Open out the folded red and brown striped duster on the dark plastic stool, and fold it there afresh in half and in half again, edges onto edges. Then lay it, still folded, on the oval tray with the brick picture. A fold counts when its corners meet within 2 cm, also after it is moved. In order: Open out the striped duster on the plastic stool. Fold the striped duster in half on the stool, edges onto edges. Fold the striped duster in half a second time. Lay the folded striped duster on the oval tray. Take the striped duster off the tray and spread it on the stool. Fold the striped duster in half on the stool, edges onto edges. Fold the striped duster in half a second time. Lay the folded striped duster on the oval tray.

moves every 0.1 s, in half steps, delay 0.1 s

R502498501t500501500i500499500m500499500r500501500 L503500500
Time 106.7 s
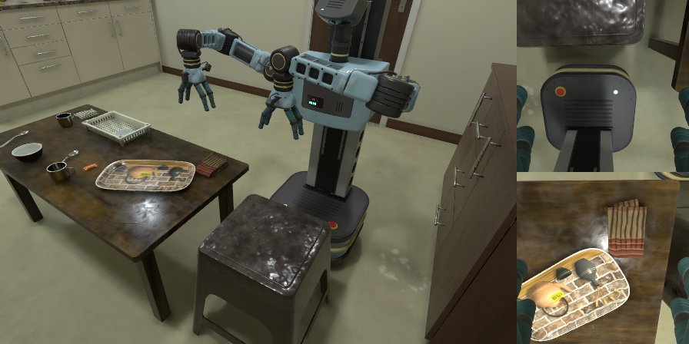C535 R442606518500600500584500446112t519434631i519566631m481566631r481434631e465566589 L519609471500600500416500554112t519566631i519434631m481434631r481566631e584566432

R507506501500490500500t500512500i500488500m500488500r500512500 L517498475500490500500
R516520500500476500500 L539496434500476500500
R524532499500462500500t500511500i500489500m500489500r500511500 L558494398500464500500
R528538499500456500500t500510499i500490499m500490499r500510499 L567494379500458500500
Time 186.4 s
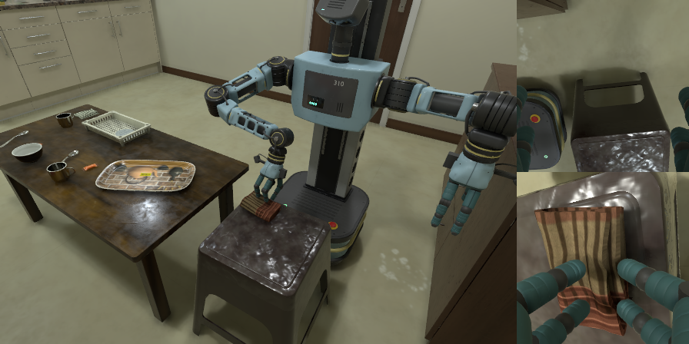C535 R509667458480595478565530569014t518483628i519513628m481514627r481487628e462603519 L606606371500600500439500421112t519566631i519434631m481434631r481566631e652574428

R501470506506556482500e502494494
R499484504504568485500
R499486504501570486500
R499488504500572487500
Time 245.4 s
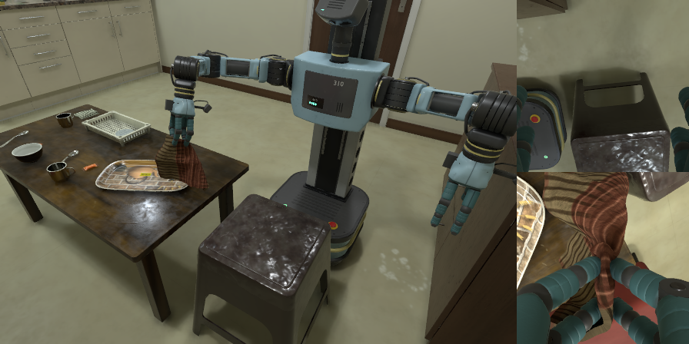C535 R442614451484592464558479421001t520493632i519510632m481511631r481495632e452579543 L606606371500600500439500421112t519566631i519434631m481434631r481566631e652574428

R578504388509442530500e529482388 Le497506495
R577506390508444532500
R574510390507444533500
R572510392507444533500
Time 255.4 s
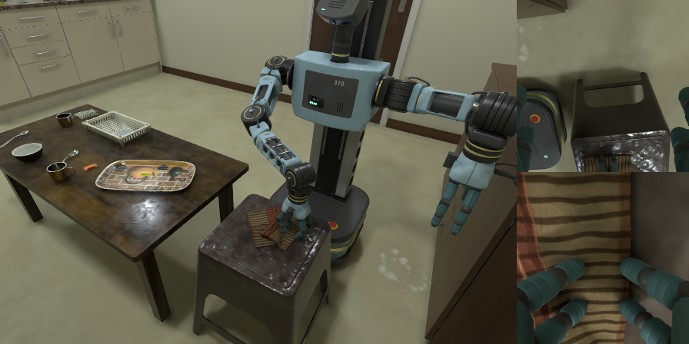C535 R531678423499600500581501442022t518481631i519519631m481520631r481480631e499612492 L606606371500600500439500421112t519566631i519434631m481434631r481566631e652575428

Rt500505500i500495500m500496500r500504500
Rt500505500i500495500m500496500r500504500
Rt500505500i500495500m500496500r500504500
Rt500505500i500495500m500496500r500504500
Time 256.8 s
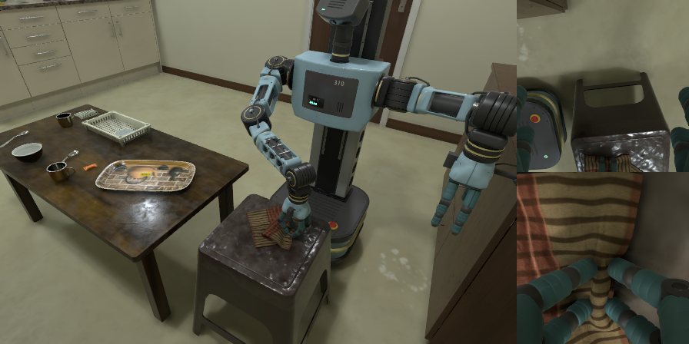C535 R531678423499600500581500442006t518488631i519511632m481508632r481483631e499612492 L606606371500600500439500421112t519566631i519434631m481434631r481566631e652575428

Rt500511495i500482492m500482491r500517493
Rt500520489i500468481m500471480r500531483
Rt500526484i500461471m500464471r500538474
R496496505i500463472r500537475
R482468514499498502500
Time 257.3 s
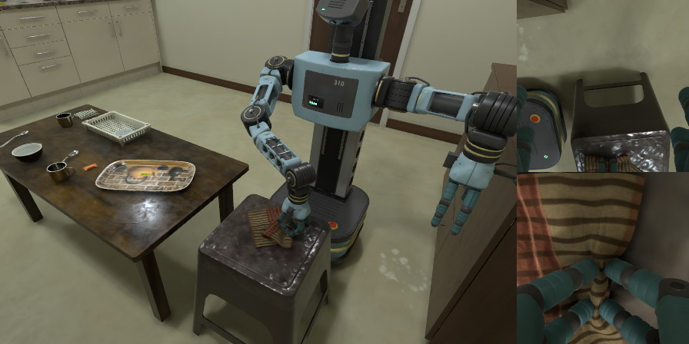C535 R531678423499600500581500442001t518491630i519508631m481503630r481486630e499612492 L606606371500600500439500421112t519566631i519434631m481434631r481566631e652575428

R463432524496494502500e438476515
R450404532495492503500
R444392535495490503500
R442392535495490503500
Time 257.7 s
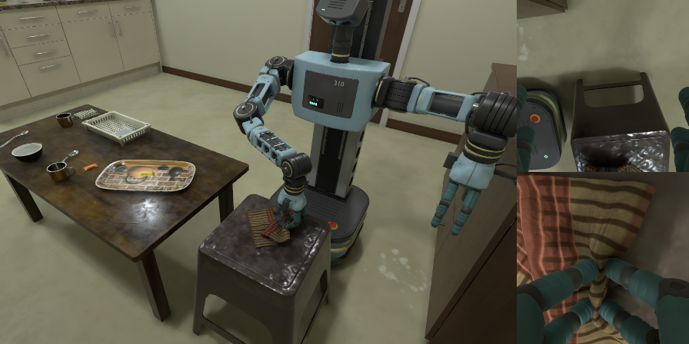C535 R525667427498600497583500444001t518491630i519508631m481503630r481486630e487608496 L606606371500600500439500421112t519566631i519434631m481434631r481566631e652575428

R439394536495490503500
R435396538495494503500
R428398540496496505500
R422398541496498505500
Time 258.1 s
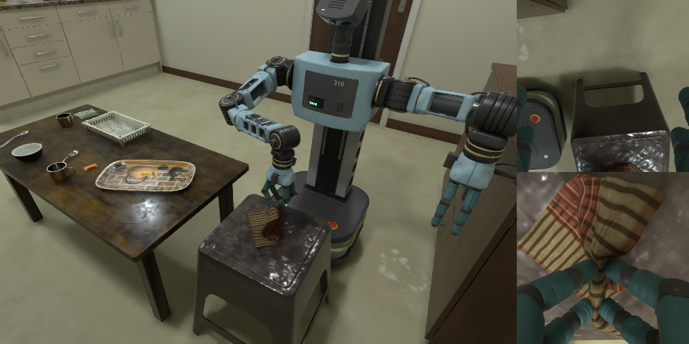C535 R514649433496600493586500448001t518491630i519508631m481503630r481486630e475602502 L606606371500600500439500421112t519566631i519434631m481434631r481566631e652575428

R417402541
R414402542498500503500
R414404542498500503500e448444553
R413408543495500503500e450438557
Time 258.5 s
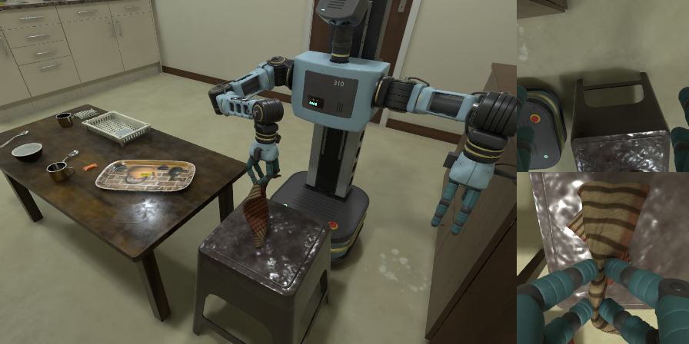C535 R500633439494599490586500449001t518491630i519508631m481503630r481486630e466595511 L606606371500600500439500421112t519566631i519434631m481434631r481566631e652575428

R409416545e453444563
R404442551498500503500e458464566
R400472556
R399504558
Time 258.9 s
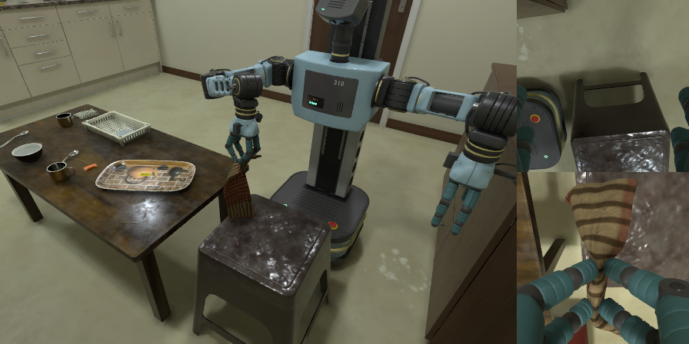C535 R484620447493599488586500449001t518491630i519508631m481503630r481486630e458588522 L606606371500600500439500421112t519566631i519434631m481434631r481566631e652575428

R406522555
R435522541
hold
hold
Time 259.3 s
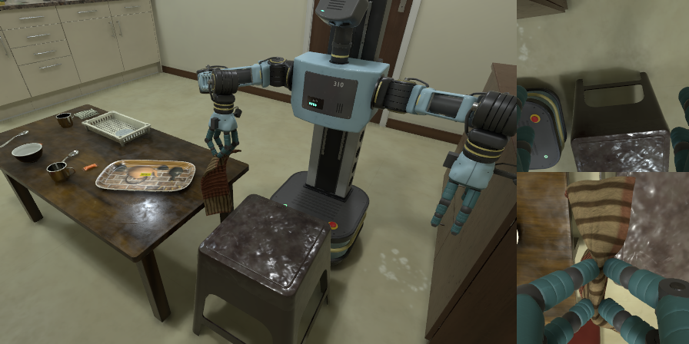C535 R470623455493599488586500449001t518491630i519508631m481503630r481486630e454589533 L606606371500600500439500421112t519566631i519434631m481434631r481566631e652575428

hold
hold
hold
hold
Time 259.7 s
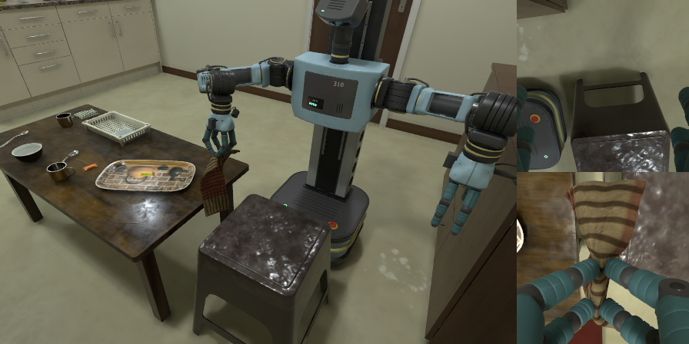C535 R470623455492599488586501449001t518491630i519508631m481503630r481486630e454589533 L606606371500600500439500421112t519566631i519434631m481434631r481566631e652575428

hold
hold
hold
hold
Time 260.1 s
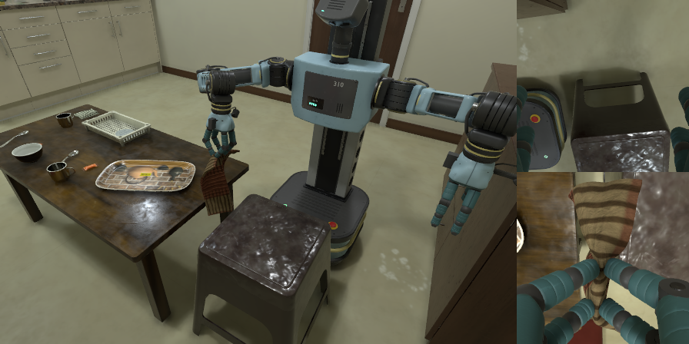C535 R470623455492599488586501449001t518491630i519508631m481503630r481486630e454589533 L606606371500600500439500421112t519566631i519434631m481434631r481566631e652575428

R516532492
R536562480
R562576463501500498500
R583566453504500498500
